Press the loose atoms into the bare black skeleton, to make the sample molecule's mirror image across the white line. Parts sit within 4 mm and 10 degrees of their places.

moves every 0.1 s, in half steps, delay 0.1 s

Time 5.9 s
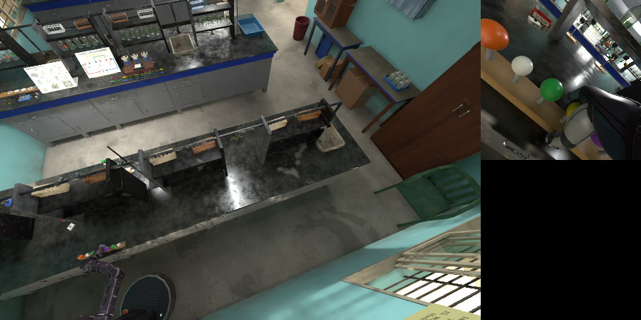C564 R210931244500600501470499595041t513513604i518568606m504566605r490566602l477563592e283876206

Rt500501500i500495500r500501500l500495500
Rt500499500i500494500l500495500
Rt500507499i500496499m500497499r500499500l500502500
Rt502523495i500490498m500493499r500497499
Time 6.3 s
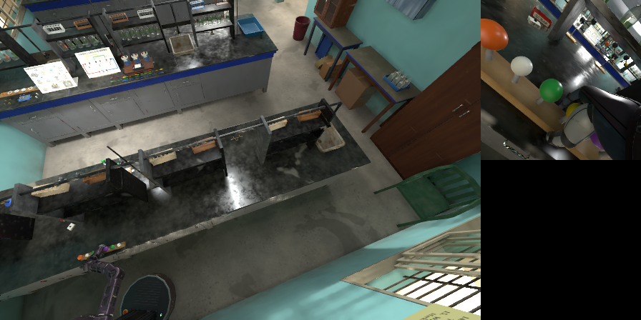C564 R210931244500600501470499595039t513513605i518564606m503566605r489565602l477558592e283876206

Rt503536488i500484496m500490498r500495499
Rt504537486i499481495m500491498r500495499l500501500
R500498500t504537485i499479494m500489497l500498500
R500490500
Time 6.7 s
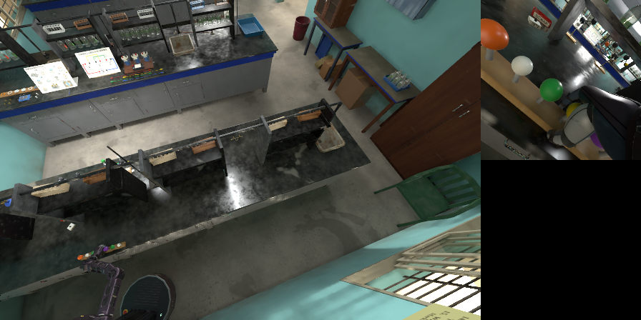C564 R210931244500600501470499595034t513517604i518563605m503564605r489564602l477561592e283876206

R500482500
R499474498r501495499l500498500
R499474496
R499480496
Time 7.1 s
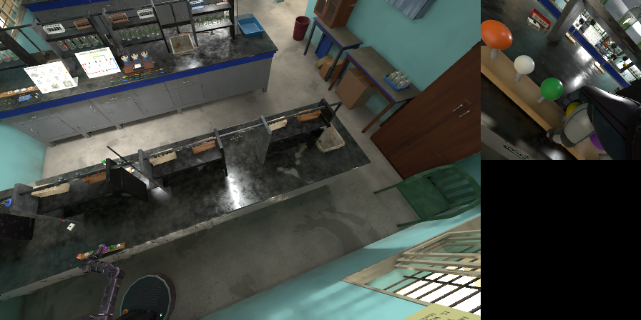C564 R210929244500600501470499595034t514517604i517564605m503564605r489564602l477559592e284875207

Rt502535486i500478494m501489497
hold
hold
R499494498
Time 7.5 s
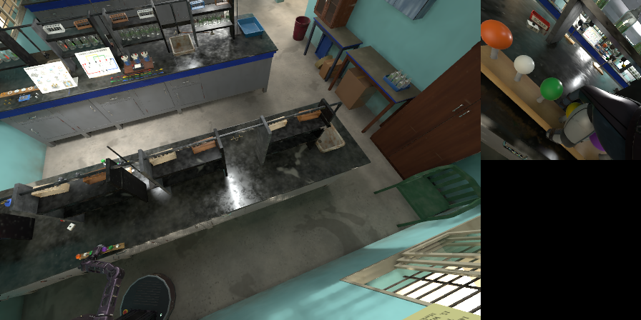C564 R210927244500600501470499595034t514517604i518564605m503564605r490563602l477558592e284874207

R499486498e500486500
R499472498t501536485e500472500
R500458497e500458500
R500448497e501450502
